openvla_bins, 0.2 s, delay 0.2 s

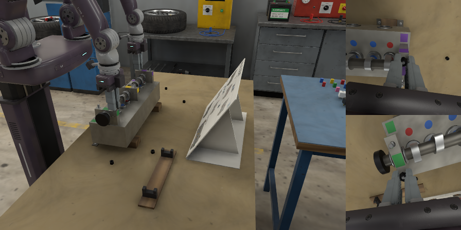R -205 -33 941, 0 87 49, 37 -45 81, 12. L -164 -231 1291, 0 87 49, 37 -46 81, 12. Base. Camera 627, 0 -87 -49

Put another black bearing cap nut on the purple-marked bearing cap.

128 128 128 128 206 173 0 128 128 128 128 204 171 1 128 128 128
